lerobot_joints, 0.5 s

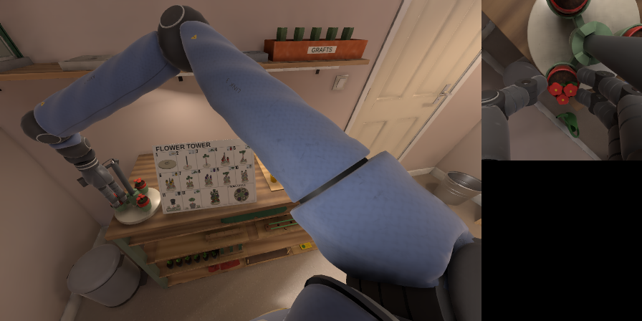R joints 113 -8 -119 84 -60 25 -32, 742 252 92, 0 0 -100, -82 -57 0, 37, tips 0 -31 177, 15 29 178, -15 29 178. Torso joints 601. Base. Head -25 39. Camera 135 -37 647, 70 -33 -63, -42 -91 0
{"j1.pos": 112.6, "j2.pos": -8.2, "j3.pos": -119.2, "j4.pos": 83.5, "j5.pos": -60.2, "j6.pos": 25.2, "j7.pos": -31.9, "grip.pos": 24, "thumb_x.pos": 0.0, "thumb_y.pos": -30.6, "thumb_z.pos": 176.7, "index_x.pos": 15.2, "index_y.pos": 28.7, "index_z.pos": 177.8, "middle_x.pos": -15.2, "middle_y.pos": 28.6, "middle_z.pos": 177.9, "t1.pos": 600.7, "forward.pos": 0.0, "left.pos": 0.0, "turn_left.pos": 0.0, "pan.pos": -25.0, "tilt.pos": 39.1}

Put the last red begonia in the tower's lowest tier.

{"j1.pos": 112.3, "j2.pos": -8.3, "j3.pos": -119.3, "j4.pos": 83.4, "j5.pos": -60.0, "j6.pos": 25.0, "j7.pos": -31.9, "grip.pos": 29, "thumb_x.pos": 0.0, "thumb_y.pos": -34.6, "thumb_z.pos": 176.9, "index_x.pos": 15.2, "index_y.pos": 33.2, "index_z.pos": 177.8, "middle_x.pos": -15.2, "middle_y.pos": 33.1, "middle_z.pos": 177.9, "t1.pos": 600.8, "forward.pos": 0.0, "left.pos": 0.0, "turn_left.pos": 0.0, "pan.pos": -24.9, "tilt.pos": 39.1}
